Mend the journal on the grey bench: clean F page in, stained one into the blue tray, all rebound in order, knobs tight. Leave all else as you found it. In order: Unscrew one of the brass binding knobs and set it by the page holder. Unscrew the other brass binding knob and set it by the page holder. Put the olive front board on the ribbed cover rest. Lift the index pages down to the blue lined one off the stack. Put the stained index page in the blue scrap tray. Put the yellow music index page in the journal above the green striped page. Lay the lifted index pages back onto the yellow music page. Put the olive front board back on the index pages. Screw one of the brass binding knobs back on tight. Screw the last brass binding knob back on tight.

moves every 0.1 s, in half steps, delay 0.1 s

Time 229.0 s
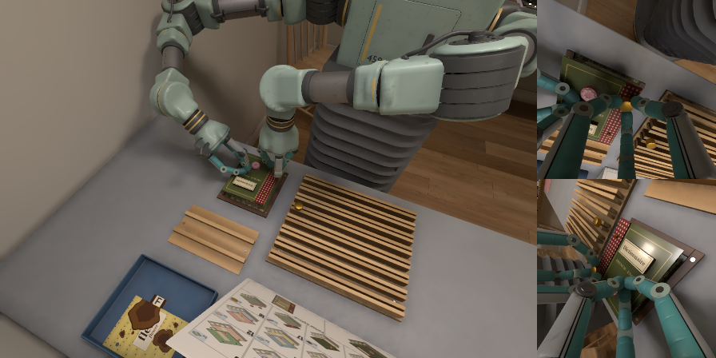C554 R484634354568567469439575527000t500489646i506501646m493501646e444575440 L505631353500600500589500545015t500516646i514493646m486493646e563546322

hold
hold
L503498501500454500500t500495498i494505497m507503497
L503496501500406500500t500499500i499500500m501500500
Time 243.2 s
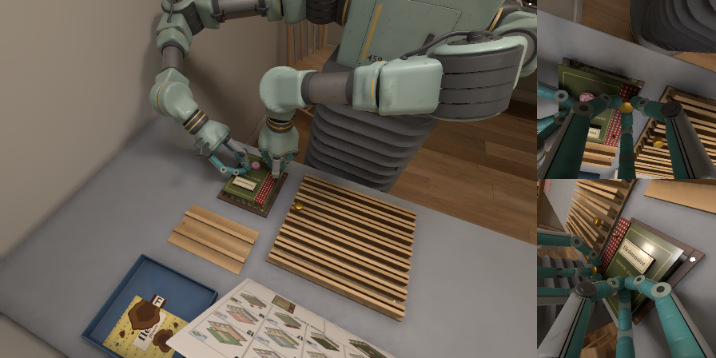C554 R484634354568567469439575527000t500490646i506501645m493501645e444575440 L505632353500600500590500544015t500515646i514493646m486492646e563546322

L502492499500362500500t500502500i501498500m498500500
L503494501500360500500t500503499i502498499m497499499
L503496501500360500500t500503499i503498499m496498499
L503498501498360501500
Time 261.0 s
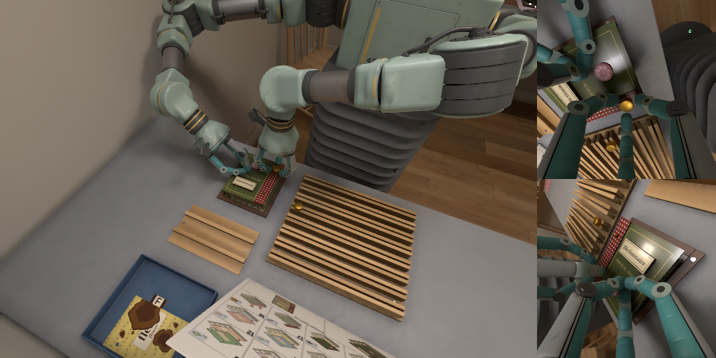C554 R484634354568567469439575527000t500490646i506501645m493501645e444576440 L505631353499600500530500595027t500521646i519489646m481489647e563545323

hold
Lt500496500i496502500m504503500
Lt500496500i496502500m502501500
Lt500501500i500501500
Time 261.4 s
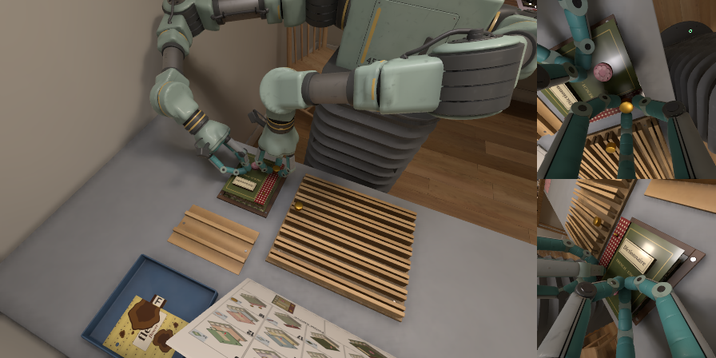C554 R484634354568567469439575527000t500490646i507501645m493501645e444576440 L505632353500600500530500595019t500518646i515491647m485491647e563546323

Lt500497498i495503497m507504496
Lt500493496i490506494m512507493
L503500501500504500500i491505495m511506494
L501498502498516501500
L501498502498532501500t500493497i491505496
L501498502500530500500t500492497i490507495m512506494
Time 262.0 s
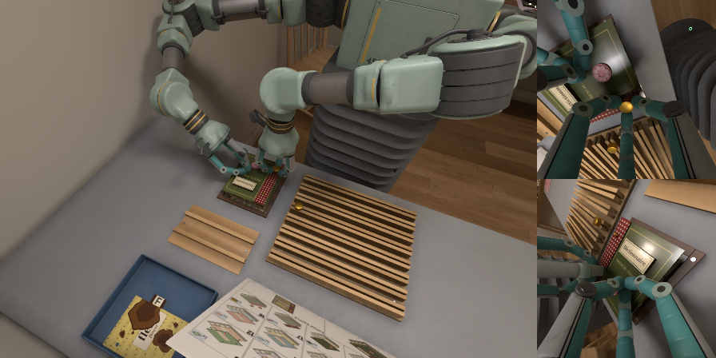C554 R484634354568567469439574527000t500490646i507501645m494501645e444576440 L505632353500600500535500594017t500517646i514491646m486493646e563545323

Lt500491496i489508494m515506493
L503498501500506500500t500491496i488509493m516506492
Lm517505492
hold
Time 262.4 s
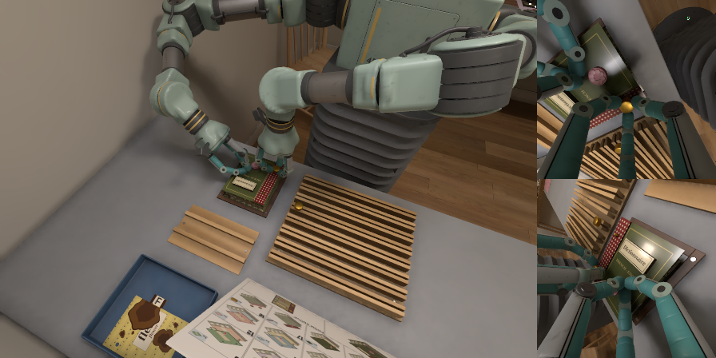C554 R484634354568567469439575527000t500490646i507501645m494501645e444576440 L505632353500600500545500589017t500516646i514491646m485494647e563545323

Lt500489494i486510491m520506489
L503500501t500479488i474517480m531513478
Lt500470480i464522467m540518464
L501502502501514502500m541518464
L501500502501528502500i464522466m539518466
L500500500501538502500t500474483i468521471m535517471
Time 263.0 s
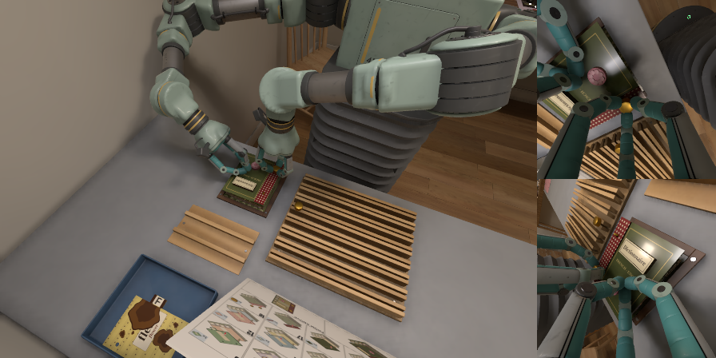C554 R484634354568567469439575527000t500490646i507501645m494501645e444576440 L505633353500600499546501589013t500515645i513491645m488493645e563545323

L502498499500540500500t500472481i466524467m538518466
L502498499500530500500
hold
hold
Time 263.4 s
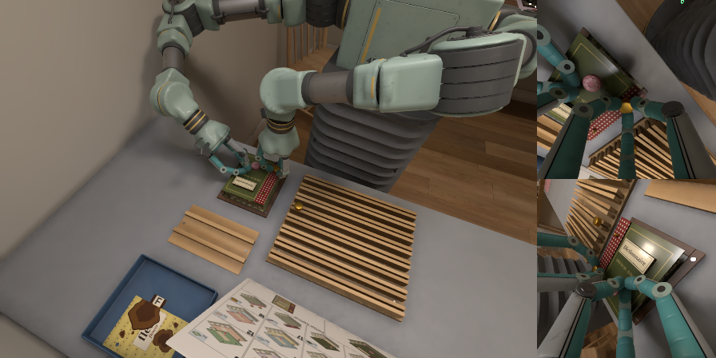C554 R484634354568567469439574527000t500490646i507501645m494501645e444576440 L505633353499600500563501578013t500515645i512490645m487494645e563545323

hold
Lt500476485i471520476m533515475
Lt500490495i488509493m515506493
Lt500501500i501500500m500500501
Lt500502500i502499500m499499500
L503500501t500502500i502499500m498498500
hold
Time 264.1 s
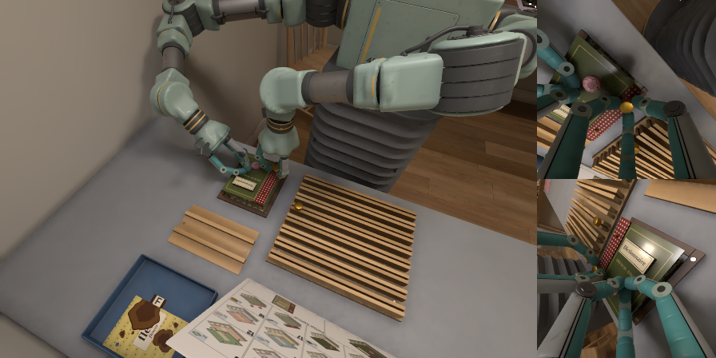C554 R484634354568567469439575527000t500490646i507501645m494501645e444576440 L505632353499600500566501575019t500518645i514489646m485494646e563545323

Lm499499500
hold
Lm500499500
Lt500500499
hold
Ri497501500
L503498501500496500500t500501500m499498500
L503496501500470500500
L503492501500436500500e500510496
L503490501500408500500t500499500
